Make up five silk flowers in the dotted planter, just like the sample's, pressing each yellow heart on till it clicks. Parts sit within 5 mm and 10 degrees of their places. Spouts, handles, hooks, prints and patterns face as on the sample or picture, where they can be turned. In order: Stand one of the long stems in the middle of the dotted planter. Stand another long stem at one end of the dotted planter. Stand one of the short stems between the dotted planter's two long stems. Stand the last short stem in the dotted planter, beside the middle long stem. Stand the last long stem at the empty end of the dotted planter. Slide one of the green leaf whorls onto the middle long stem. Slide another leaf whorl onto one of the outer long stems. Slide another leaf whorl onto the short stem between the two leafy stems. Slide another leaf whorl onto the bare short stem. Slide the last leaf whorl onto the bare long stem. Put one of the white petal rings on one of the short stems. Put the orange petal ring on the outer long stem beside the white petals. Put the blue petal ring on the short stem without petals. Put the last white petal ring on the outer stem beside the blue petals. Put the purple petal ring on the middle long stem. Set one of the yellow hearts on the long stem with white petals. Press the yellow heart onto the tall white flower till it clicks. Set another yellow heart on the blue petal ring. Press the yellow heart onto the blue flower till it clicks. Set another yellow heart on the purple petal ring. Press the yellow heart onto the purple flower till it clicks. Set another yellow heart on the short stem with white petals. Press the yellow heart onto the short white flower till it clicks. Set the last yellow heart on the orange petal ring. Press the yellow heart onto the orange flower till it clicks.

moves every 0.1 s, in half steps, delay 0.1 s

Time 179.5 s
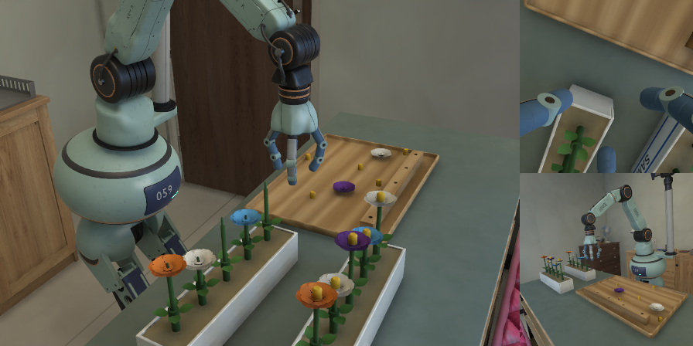C527 R515630506500600500579500438065t500459647i536520647m465520647e455523550

R557520587502510500500
R557520585500510500500
R557522585500510500500
R555522585502510498500
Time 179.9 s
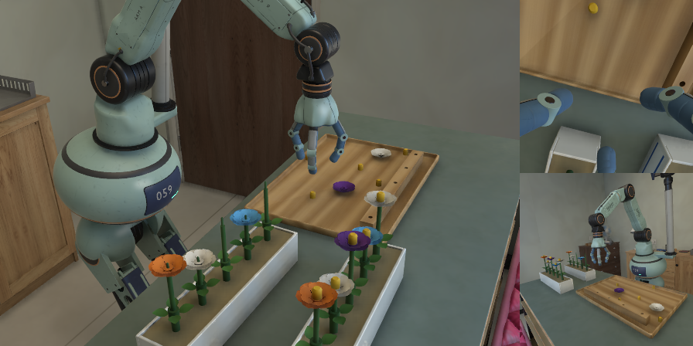C527 R527635525500600500573500432065t500459647i536520647m465520647e460525556

R555522585502510498500
R555522585500512500500
R555522585500512500500
R555524585502510498500
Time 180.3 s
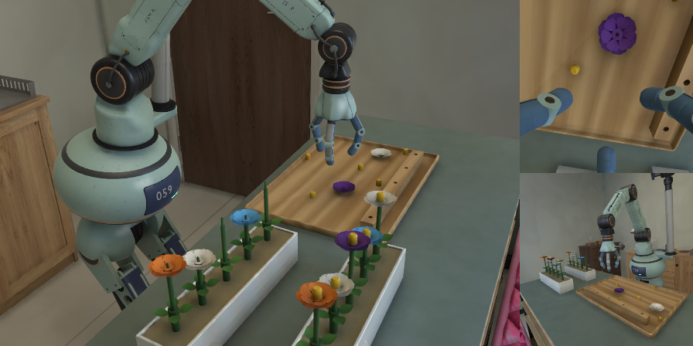C527 R539640544499600500567500426065t500459647i536520647m465520647e468528562

R555524583502510498500
R555524583500510500500
R555526585500510500500
R555526585500512498500
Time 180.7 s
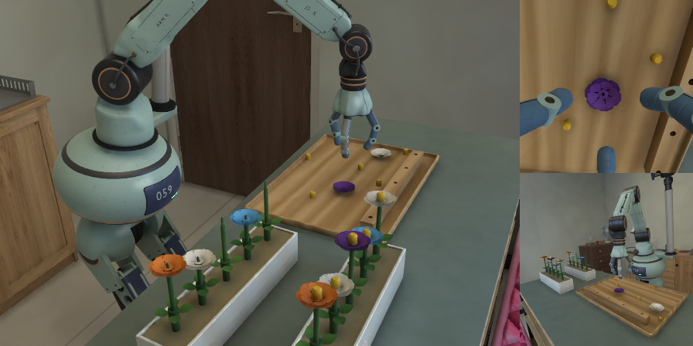C527 R550644560499600500562500421065t500459647i536520647m465520647e477535568

R553526583500512498500
R553528583502510498500
R555530583502510498500
R555530583500510500500
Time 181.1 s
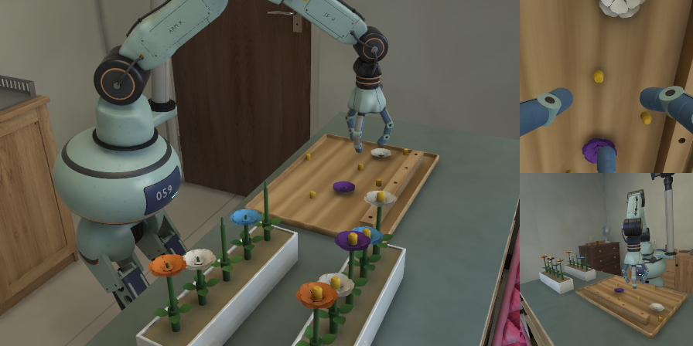C527 R563651581500600500554500416065t500459647i536520647m465520647e486544577

R555532583500510500500
R551532577500508498500
R539530561
R527526542502502498500
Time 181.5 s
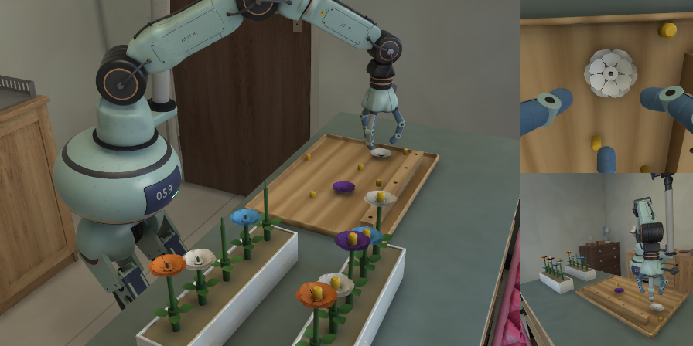C527 R574658599500600499548499412065t500459647i536520647m465520647e495558586

R514516522
hold
R500500500500500500500
hold
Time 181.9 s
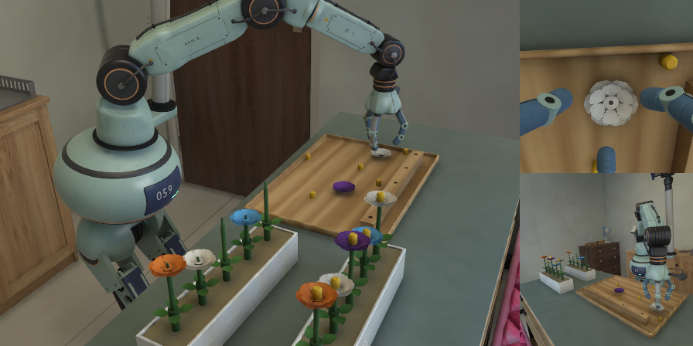C527 R577661603500600500548500412065t500459647i536520647m465520647e498564589

hold
R504504496
R506512492500502500500
R504524494
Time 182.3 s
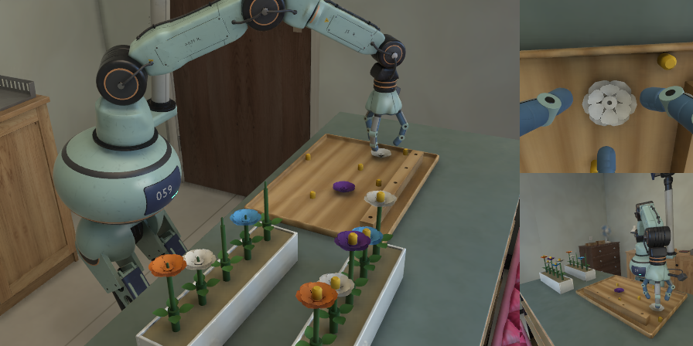C527 R577661602500600500547500412065t500459647i536520647m465520647e498564589

R502534498
R500532500
R500522500
R500512500
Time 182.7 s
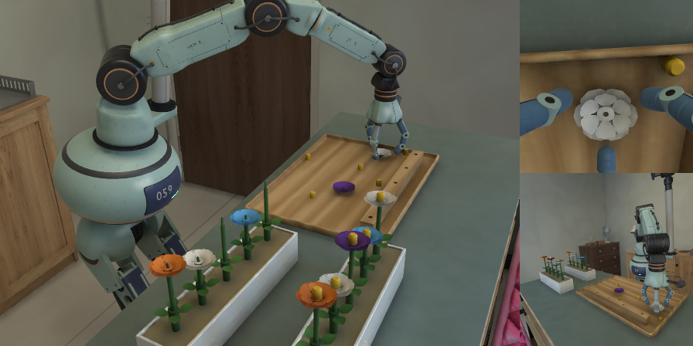C527 R578668602500600500547500412065t500459647i536520647m465520647e500568589

hold
hold
Rt500505500i495498500m504497500
hold
Rt500505500i495497500m504498500
